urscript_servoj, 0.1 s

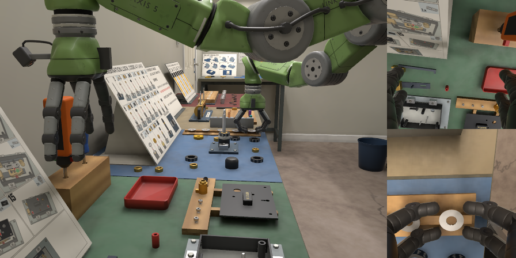R joints 26 -13 51 59 139 120 -94, 442 -371 6, 0 0 -100, -88 -47 0, 28, tips 18 -22 131, 18 22 131, -18 22 131, -18 -22 131. L joints 42 -37 94 57 116 152 -163, 344 435 178, 0 0 -100, 54 -84 0, 126, tips 18 74 147, 18 -74 147, -18 -74 147, -18 74 147. Torso joints 795. Base. Camera -80 744 306, 56 -80 -23, -82 -58 -1
servoj([0.4493, -0.2345, 0.8923, 1.0380, 2.4314, 2.0910, -1.6492]) # right
rq_move(199) # right
set_thumb([0.018, -0.022, 0.131]) # right
set_index([0.018, 0.022, 0.131]) # right
set_middle([-0.018, 0.022, 0.131]) # right
set_ring([-0.018, -0.022, 0.131]) # right
servoj([0.7345, -0.6371, 1.6466, 0.9874, 2.0296, 2.6573, -2.8428]) # left
rq_move(0) # left
set_thumb([0.018, 0.074, 0.147]) # left
set_index([0.018, -0.074, 0.147]) # left
set_middle([-0.018, -0.074, 0.147]) # left
set_ring([-0.018, 0.074, 0.147]) # left
set_torso([0.795])
set_base([0.000, 0.000, 0.0000])

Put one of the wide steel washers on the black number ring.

servoj([0.4483, -0.2385, 0.8935, 1.0416, 2.4313, 2.0901, -1.6477]) # right
rq_move(211) # right
set_thumb([0.018, -0.018, 0.131]) # right
set_index([0.018, 0.018, 0.131]) # right
set_middle([-0.018, 0.018, 0.131]) # right
set_ring([-0.018, -0.018, 0.131]) # right
set_base([0.000, 0.000, -0.0001])
